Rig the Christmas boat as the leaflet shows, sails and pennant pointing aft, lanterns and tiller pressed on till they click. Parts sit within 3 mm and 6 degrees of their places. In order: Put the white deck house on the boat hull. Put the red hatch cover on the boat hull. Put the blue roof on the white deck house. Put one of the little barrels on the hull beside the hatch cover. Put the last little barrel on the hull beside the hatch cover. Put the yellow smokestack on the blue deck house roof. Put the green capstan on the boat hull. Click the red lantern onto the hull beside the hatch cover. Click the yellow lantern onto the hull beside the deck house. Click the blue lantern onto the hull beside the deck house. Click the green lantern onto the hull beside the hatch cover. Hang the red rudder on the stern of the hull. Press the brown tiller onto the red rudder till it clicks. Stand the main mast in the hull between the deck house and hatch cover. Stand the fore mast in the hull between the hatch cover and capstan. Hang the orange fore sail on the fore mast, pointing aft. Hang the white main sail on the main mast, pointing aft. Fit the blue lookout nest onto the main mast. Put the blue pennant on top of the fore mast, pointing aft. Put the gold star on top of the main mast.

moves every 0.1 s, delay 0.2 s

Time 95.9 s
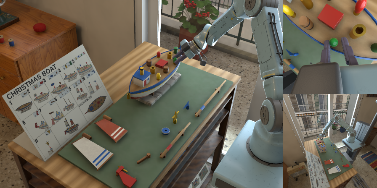C541 R541732577426566488484499599025e611639537

R500500500
R501498499
R501488498
R500477497499500500500
R499472490498501498500
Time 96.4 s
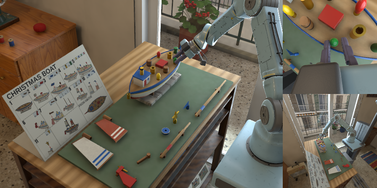C541 R541731577426566488484499599025e611639536

R498475480496501495500
R497485464491501493500
R495497452486501491515
R494503444483500488500
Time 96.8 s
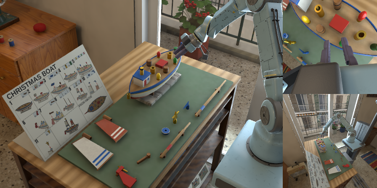C541 R540720570429569486485505599025e609630529

R493504441482500486500
R491504441483501484500
R489503442484501483500
R486503444486500483500
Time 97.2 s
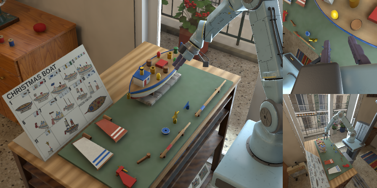C541 R538721545442575468490532594040e601622519

R484503445489500482500
R482502446491500481500
R481501448493500481500
R480501450496499482500e467497469
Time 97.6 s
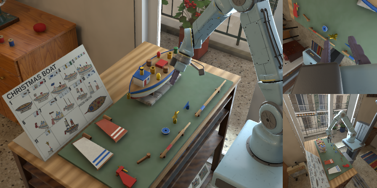C541 R532722521463581454503550587040e589618509

R479501451498499482500
R478501451500500482500
R477501452502501483500
R477502452504501484500
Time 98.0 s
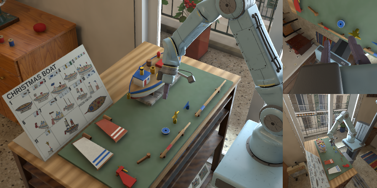C541 R523723499487585450517552584040e575616496

R476503454506501485500
R474505454508502487500
R473507456509503488500
R471511456509504490500
